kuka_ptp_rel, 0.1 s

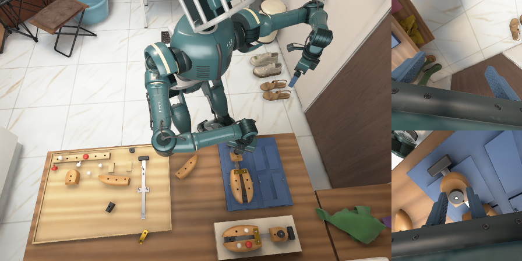R joints 81 26 -86 100 -98 91 -60, 441 -66 832, 0 0 -100, 73 68 0, 34. L joints 106 80 -83 127 -73 106 -107, 317 322 981, -1 0 -100, -39 92 0, 110. Torso joints 301. Base. Camera 666 -434 1756, -39 25 -89, 51 86 2

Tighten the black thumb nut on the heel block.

R: PTP_REL {A1 0.32, A2 -0.10, A3 -0.38, A4 -0.02, A5 0.22, A6 -0.31, A7 -12.00}
